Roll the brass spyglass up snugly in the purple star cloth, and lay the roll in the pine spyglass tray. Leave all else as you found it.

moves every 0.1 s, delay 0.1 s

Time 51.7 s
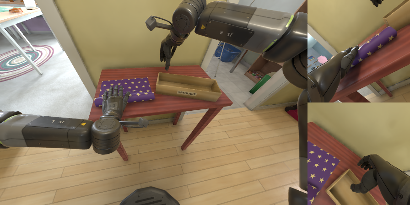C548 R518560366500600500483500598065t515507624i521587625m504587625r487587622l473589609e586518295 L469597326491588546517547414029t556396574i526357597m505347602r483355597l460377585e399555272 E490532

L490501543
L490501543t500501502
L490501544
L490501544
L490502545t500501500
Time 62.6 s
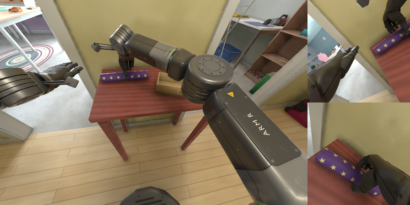C548 R467583376500600500479500598065t515507624i521587625m504587625r487587622l473589609e536539302 L420577338491592538519539410029t556396574i526357597m505347602r483355598l460377585e374551240 E490532

R502506499
hold
hold
hold
Rt500505500i500497500m500497500r500498500l500499500
Rt500510500i500491500m500492500r500492500l500494500
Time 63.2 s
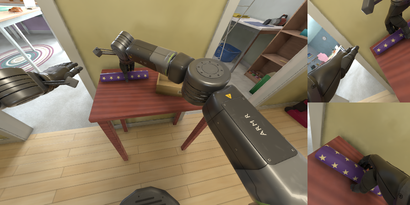C548 R467587376500600500479500598065t515507624i521587625m504587625r487587622l473589609e536540303 L420577338491592538519539410029t556396574i526357597m505347602r483355598l460377585e374551240 E490532

Rt500513500i500488500m500488500r500489500l500490500
Rt500512500i500488500m500488500r500488500l499490500
Rt500510500i500489500m500489500r500489500l499490500
Rt500502500i500498500m500499500r500494500
Rt501510498i500494499m500497499r500495499l500494500
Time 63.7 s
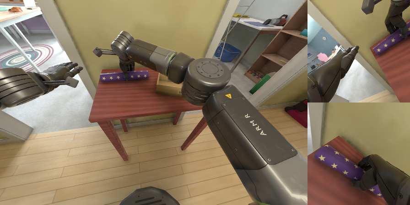C548 R467587376500600500479500598037t515521624i521573626m504573626r487573622l472576610e536540303 L420577338491592538519539410029t556396574i526357597m505347602r483355598l460377585e374551240 E490532

Rt501519496i500490498m500495499r500496499l500496500
R501497498t501520496i500489498m500495499
R502492497m500495499r500495500l500498500
R503483496t501521495m500494498l500498500
R504468494i500488497r501495499 L502498499
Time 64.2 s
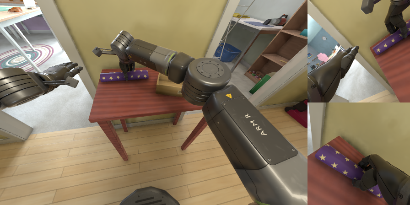C548 R467586375500600500479500598037t516520625i521572626m504572625r487571622l472569610e536540303 L420577338491592538519539410029t556396574i526357597m505347602r483355598l460377585e374551239 E490532

R506455492
R514448489
R524450487500502500500i499489498
R539464486500504500500
R550480486499506500500
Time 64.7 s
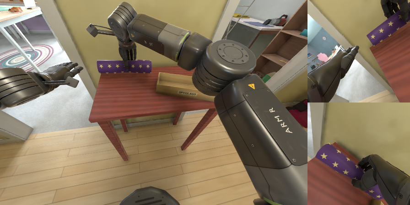C548 R473566371500600500480500598036t517520625i521571625m504571625r488570622l472568610e543529302 L420577338491592538519539410029t556396574i526357597m505347602r483355598l460377585e374551240 E490532

R558492486499507500500
R560495486500507500500
R558497486500507500500m501495499
R559497486499507500500
R558498486499507500500
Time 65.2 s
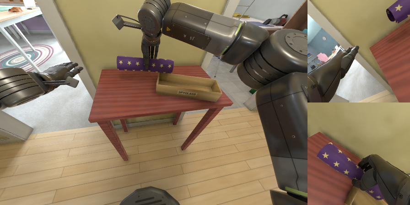C548 R499561365500600501491499600035t517521625i521572625m504571625r488569622l472568610e571524301 L420577338491592538519539410029t556396574i526357597m505347602r483355598l460377585e374551240 E490532

R559498486499507500500l500499500
R559498486500507500500
R559496487500507500500
R559497486500507499500
R557498487499507499500
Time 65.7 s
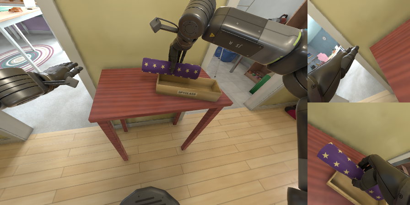C548 R528560358499600501503499600035t517521624i521571626m504570625r488569622l472567610e596526293 L420577338491592538519539410029t556396574i526357597m505347602r483355598l460377585e373551240 E490532

R549506488499506500500
R538514491500505500500
R521518494
R507515498
R500508499
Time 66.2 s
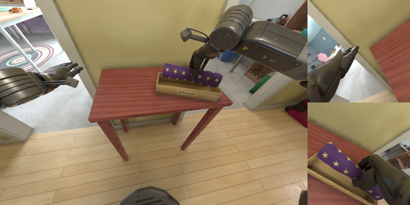C548 R550565353500600501513500599035t517521624i521572626m504570625r488569622l472567610e612531284 L420577338491592538519539410029t556396574i526357597m505347602r483355598l460377585e373551240 E490532

R499502499
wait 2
R500498499
hold
R499498500
hold
R499498499
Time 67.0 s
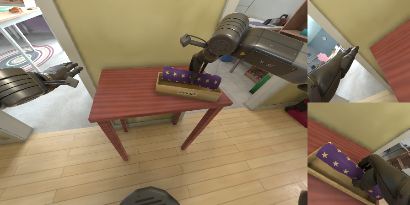C548 R550568353500600500513500599035t517521624i521572626m504571625r488569622l472567610e612532284 L420577338491592538519539410029t556396574i526357597m505347602r483355598l460377585e373551240 E490532

hold
hold
R500503500e499500501
R501509501500499500500e500500500
R502518502500498500500
R504523503500497500500
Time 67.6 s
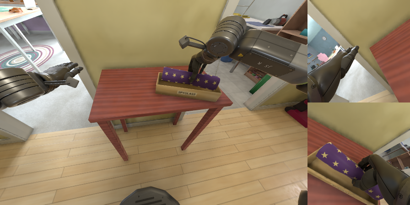C548 R550570354500600500512500599035t517521624i521572626m504571625r488569622l472567610e612532284 L420577338491592538519539410029t556396574i526357597m505347602r483355598l460377585e373551240 E490532

R503525502
R502520501500498501500
R501515498
R501512495
R499510495
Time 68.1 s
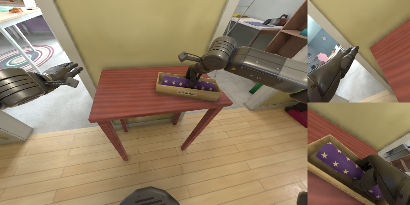C548 R551581355499600500508500600035t517521624i521571626m504570625r488569622l472567610e614537283 L420578338491592538519539410029t556396574i526357597m505347602r483355598l460377585e373551240 E490532

R499507495
R500503497
Ri500488497
hold
hold
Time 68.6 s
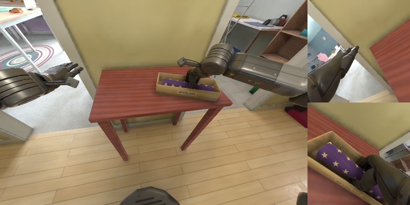C548 R551584354499600501508499600035t517521624i521572626m504570625r488569622l472567610e615538283 L420578338491592538519539410029t556396574i526357597m505347602r483355598l460377585e373551240 E490532

hold
hold
hold
Rt500521495
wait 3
Rm500495499
hold
R500498499500500500500
hold
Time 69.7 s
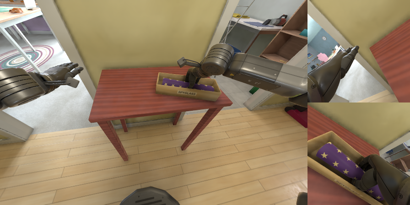C548 R551584354499600501508499600034t516521624i521571625m504570625r488569622l472567610e615538283 L420578338491592538519539410029t556396574i526357597m505347602r483355598l460377585e373551240 E490532

Rm500494498
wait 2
R501499499t500519496i500490498m500495499r500498499
Rt499510498i500496499m500500499r500502499l500505500
Rt499499500i500503500m500505500r500507500l500511500
Rt499495500i500506500m500507500r500509500l500512500
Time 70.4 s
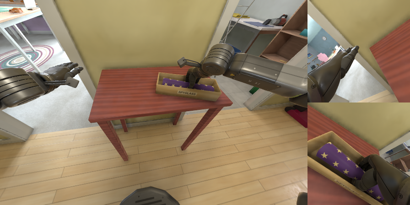C548 R551584354499600501508499600035t516522624i521572625m504571625r488571621l472570610e615538283 L420577338491592538519539410029t556396574i526357597m505347602r483355598l460377585e373551240 E490532

Rt499493500i500506500m500507500
Rt499492500m500507500r500503500
Rt499491500i500501500m500508499
Rt499490500m500509499
Rt500489499m499510499
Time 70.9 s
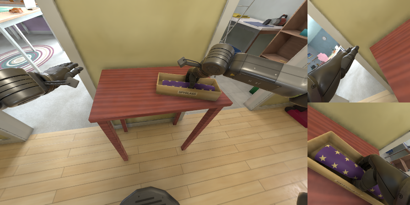C548 R551584354499600501508499600039t515521625i521578625m504573625r488578622l472580610e615538283 L420578338491592538519539410029t556396574i526357597m505347602r483355598l460377585e373551240 E490532

Rt500488499m499511499
Rt500486499m499512499
Rt500485499m499513499
Rt500483499m499514499
Rt501482499m499515499
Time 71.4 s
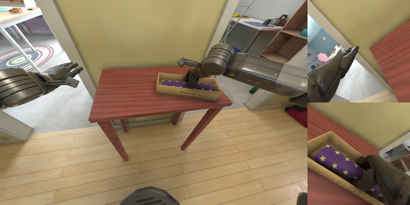C548 R551584354499600501508499600038t514522624i521578625m504573625r488578622l472580610e615538283 L420578338491592538519539410029t556396574i526357597m505347602r483355598l460377585e373551240 E490532

Rt501480499m499516499
Rt501479499m499517499
R500498499t501478499m499518499
R500495499499500500500t501477499m499519499
R500488499t502475498m498520498
R500480499499500500500t502474498m498521498
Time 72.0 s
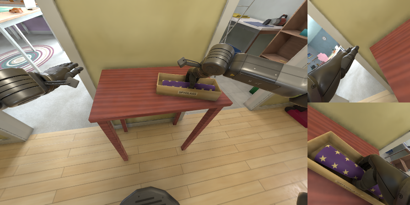C548 R551584353500600501508499600038t514522624i521578625m504573625r488578622l472580610e615538283 L420578338491592538519539410029t556396574i526357597m505347602r483355598l460377585e373551240 E490532

R499472499t501487500i500498500m499506501r500496500l500498499
R499465499t500502499i500494499m500499501r500492500l500492499
R500459497t500514498i500491499m501495501l500493500
R501457494t501519498i500492499m501492500
R502457490t500497501i500506501m500505501r500507500l500507500
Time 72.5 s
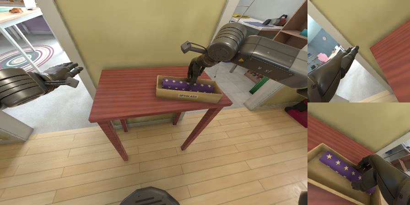C548 R551570353499600500508500600039t515519624i521572625m504573624r488572622l473573609e614534283 L420577338491592538519539410029t556396574i526357597m505347602r483355598l460377585e373551240 E490532

R503462485i500508501
R503471483t499490501e501488494
R503480486e502490494
R502489491
R501494496
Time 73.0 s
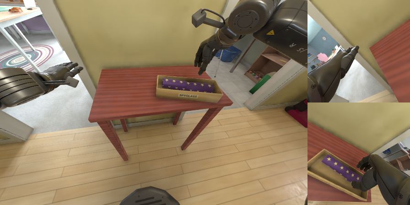C548 R552553347500600500508500600046t515516624i521577626m504578625r488578622l473580609e614527280 L420577338491592538519539410029t556396574i526357597m505347602r483355598l460377585e373551240 E490532

hold
hold
hold
L500498499
hold
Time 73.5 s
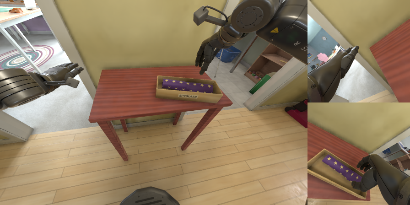C548 R552553346500600500508500600047t515516624i521577626m504578625r488578622l473580609e614527280 L420578338491592538519539410029t556396574i526357597m505347602r483355598l460377585e373551240 E490532

hold
hold
hold
hold
hold
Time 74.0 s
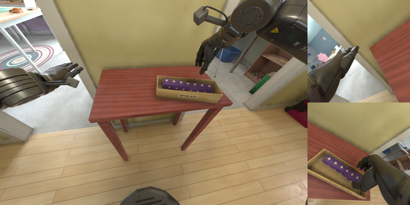C548 R552553346500600500508500600047t515516624i521577626m504578625r488578622l473580609e614527280 L420578338491592538519539410029t556396574i526357597m505347602r483355598l460377585e373551240 E490532

done
